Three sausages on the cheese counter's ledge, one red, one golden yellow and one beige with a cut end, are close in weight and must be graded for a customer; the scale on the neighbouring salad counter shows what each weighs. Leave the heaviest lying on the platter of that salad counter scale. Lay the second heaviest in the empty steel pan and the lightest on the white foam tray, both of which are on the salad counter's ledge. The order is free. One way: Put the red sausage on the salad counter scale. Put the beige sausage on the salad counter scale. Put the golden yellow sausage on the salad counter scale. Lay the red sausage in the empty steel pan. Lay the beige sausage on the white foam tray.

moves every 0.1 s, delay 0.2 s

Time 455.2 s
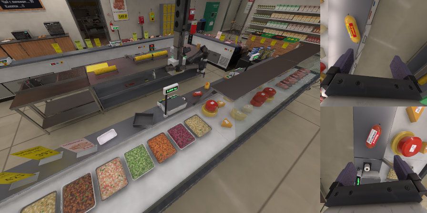C544 R650714639516599502577489438094e570692664 L687715735498598483431511571094e704675823

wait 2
L502500501500499500500
L506500503499496500500
L511499506499494500500
L514499508498492500500
L518500510498490500500e499506516
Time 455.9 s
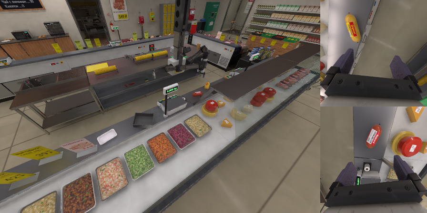C544 R650714639516599502577489438094e570692664 L688715736498598482428511569094e704675824

L521501513497487500500e498507519
L524501515497485500500e499510521
L526503517496484501500e501515522
L528505518496482501500e501518523
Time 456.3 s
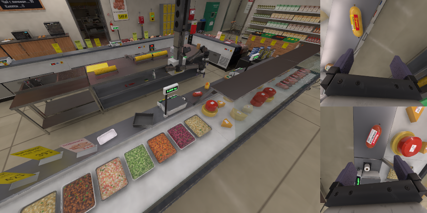C544 R650714639516599502577489438094e570692664 L696715741501598478418513556094e704678830

L529507520496481502500e501520524
L529509521496480503500e502523523
L529512521496479504500e503527522
L528516519496479504500e504530520
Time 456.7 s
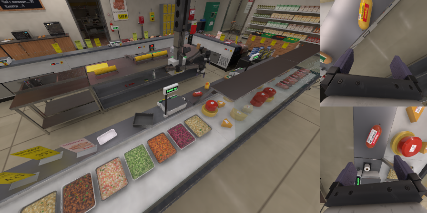C544 R650714639516599502577489438094e570693664 L708718748505596474406513533094e704686840

L527519517495479505500e505533518
L525522515495479506500e506535515
L523525511496480506500e507536511
L519527507497481507500e508536506
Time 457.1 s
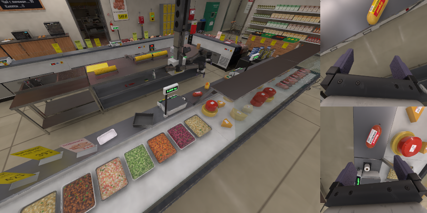C544 R650714639516599502577489438094e570692664 L719724756507595469400508503094e706698848

L516529501497482507500e509536501
L513530496497483507500e511538495
L510529490498484506500e512536491
L507528485498486506500e514532485
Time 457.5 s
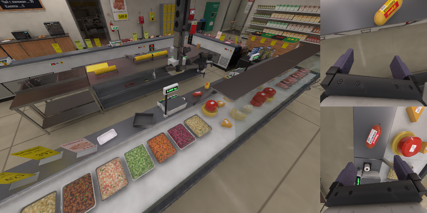C544 R650714639516599502577489438094e570692664 L727736758506594466403497476094e710713851

L504527480499487505500
L500524475499488504500e514528476
Re499499500 L497522472500489504500e513523473
L495518469500491502500e514517470
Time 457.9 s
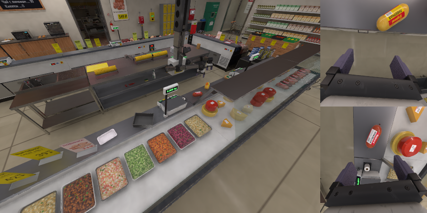C544 R650714639516599502577489438094e570692664 L729747751505593464410489457094e715727846

L494513467500491501500e513513468
L492511466501492499500e512510467
L491508468501493498500e510505469
L490505469500494497500e509499468
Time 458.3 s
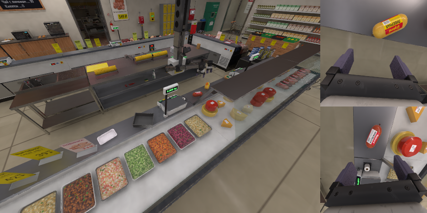C544 R650714639516599502577489438094e569692664 L727754738507594465418486445094e720735834

L491502471500494497500e508495471
L492499473500494496500e506495470
L492497475500495495500e505493471
L492497477500495495500e504491475
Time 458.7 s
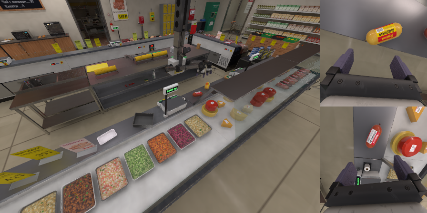C544 R650714639516599502577489438094e570693664 L723756726514593467422490438094e724735821

L493497480500496495500e503491478
Re500500500 L494495484500496495500e502490481
L495495486500497495500e501490485
L496496488499497495500e501492488
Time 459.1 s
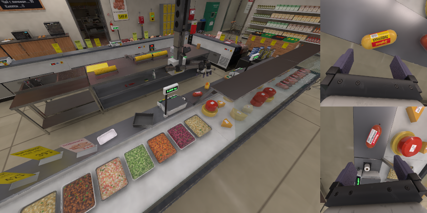C544 R650714639516599502577489438094e569692664 L720754717523592468426495433094e725732810

L497496491499498496500e500493490
L498497493e500494493
L499498496500499499500e500497495
L499498498e500498497
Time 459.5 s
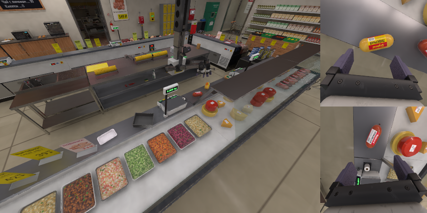C544 R650714639516599502577489437094e569692664 L719753712530590469428499430094e726728805

hold
hold
hold
R498515504500507496500
R496529507499514492500
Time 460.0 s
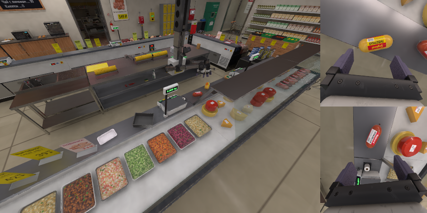C544 R650714639516599502577489438094e570692664 L718752711531590469429500429094e726727803

R493538509499517491500
R494537511500517490500
R495537511500516490500
R495537510500516490500
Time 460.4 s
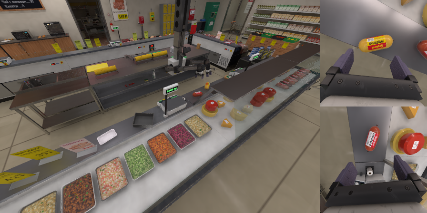C544 R649723641524597497566482427094e560696658 L718752711530590469429500430094e726727803

R494540509500517490500
R494542508500517490500
R496546506499516491500
R498551503499515492500
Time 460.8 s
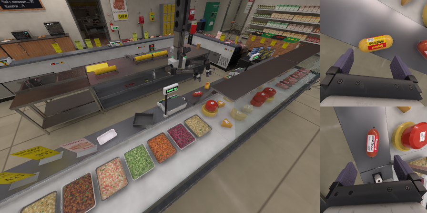C544 R647739645536593490543474414094e549702653 L718752711530590469429500430094e726728803

R502554498500510494500e499522494
R505553493500505497500e504525495
R507547491500502499500e510523497
R508540491
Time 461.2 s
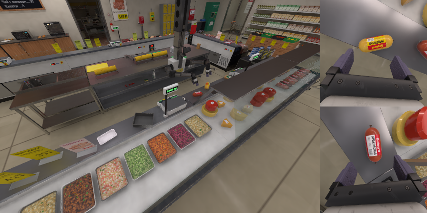C544 R646759646544588481522469408094e545710650 L718752712530590469429500430094e726727803

R510530493 L500500500
R509523494
R506512497
hold
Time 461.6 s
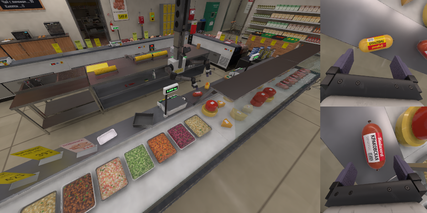C544 R649777643544588480520469407094e549719649 L718752712530590469429500430094e726728803

hold
hold
hold
R507513496
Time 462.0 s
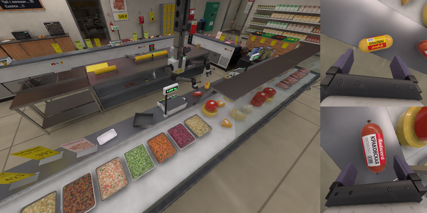C544 R651780642544588480520469407094e551721649 L718752711530590469429500430094e726728803

R514526493
R517533493
R515529494
R513527494
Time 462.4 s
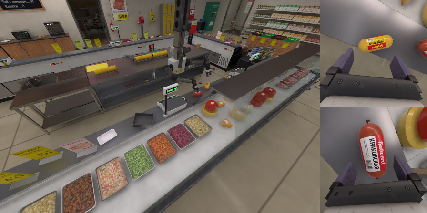C544 R654786640544588480520469407094e554724650 L718752711530590469429500430094e726728803

R512525494
R511520495
R508515496
R504508498
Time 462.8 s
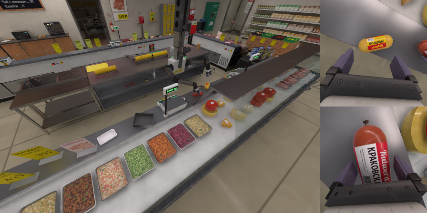C544 R660797638544588480520469407094e561732651 L718752711531590469429500430094e726728803

hold
hold
R500501500500499499460
R500501500500499499460
R500501500500500500460
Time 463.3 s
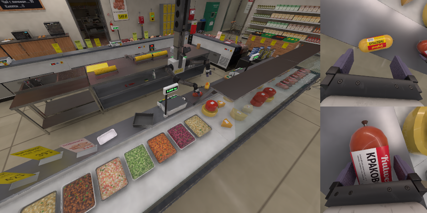C544 R661800637544588480520469407094e563735652 L718752711530590469429500430094e726728803

hold
hold
R501500500500500499460
R501500500500500499460
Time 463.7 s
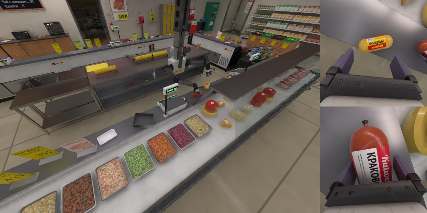C544 R661800637544588480521469407088e563735652 L718752711530590469429500430094e726728803

R500500499500500499490
R500500499501500499490
R500500500501500499490
R500500500500500499490
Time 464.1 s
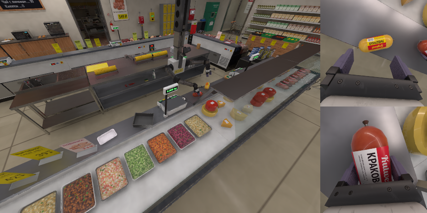C544 R661800637544588480521469407076e564735652 L718752711530590469429500430094e726728803

R500501500500500499490
hold
hold
hold
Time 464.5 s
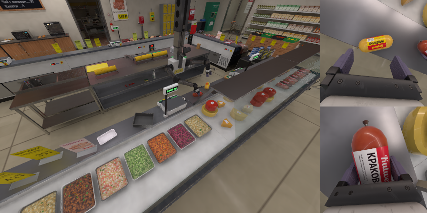C544 R661800637543588480520469407075e564735652 L718752711530590469429500430094e726728803

R499492499e499492499
R496482498501502499500e494485497
R487464494500506499500e486475495
R478449489499511500500e475470493
R473442487499513500500e473465494
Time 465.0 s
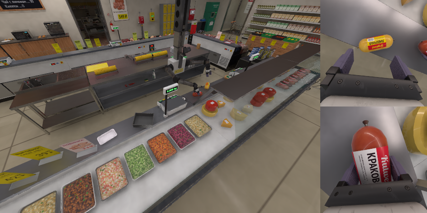C544 R661798637544588480519470407074e563733652 L718752712530590469429500430094e726728803

R472443487500514500500e473465496
R472447488500514500500e474469498
R470447486500515499500e473468500
R467451482499516499500
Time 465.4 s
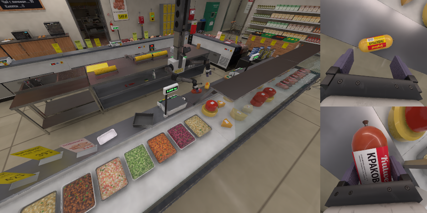C544 R651778633539588473503469405074e553720650 L718752711530590469429500430094e726728803

R462456477499517500500
R458464472500518500500
R456473468500519500500
R454483464500519500500
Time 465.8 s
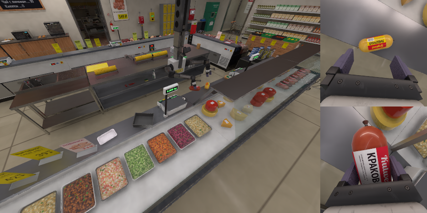C544 R637760626533588465482469407074e541709650 L718752712530590469429500430094e726728803

R453489462499519500500e472496501
R453494461499519500500e474498501
R453495462499519500500e476500501
R453497462500518500500e478502501
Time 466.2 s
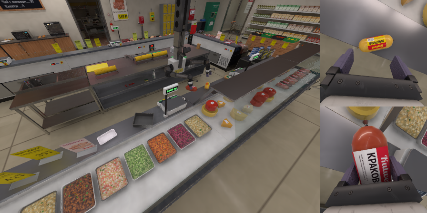C544 R618753613522588458458469415074e529706650 L718752712530590469429500430094e726728803

R454497462500518500500e481502502
R454497462500518500500e484501502
R454497462499519501500
R454496462499518500500
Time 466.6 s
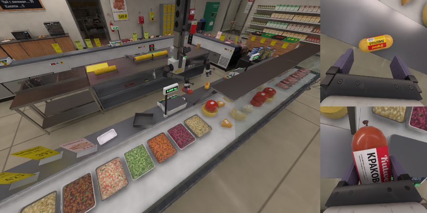C544 R599752597511588453437470428074e519707651 L718752712530590469429500430094e726728803

R454497462500518500500
R454498463500518500500
R457500466499517501500
R468510474499513500500
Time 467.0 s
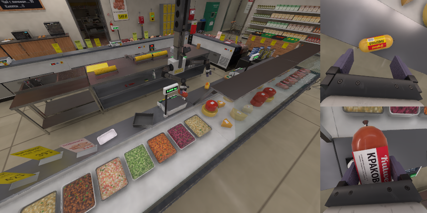C544 R580752581498588452421470447074e514709651 L718752712530590469429500430094e726728803

R480517484500508500500
R492514493500504500500
R498504498
hold
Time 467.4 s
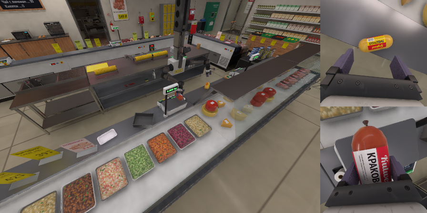C544 R566757571489588453412470463073e514713650 L718752712530590469429500430094e726728803

hold
hold
hold
R501497499
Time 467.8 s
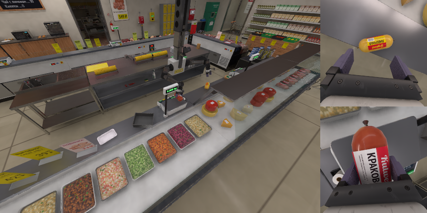C544 R565759570488588453412470465074e514714650 L718752712530590469429500430094e726728803

hold
R501497499
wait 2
R500510499
R500523499e501508498
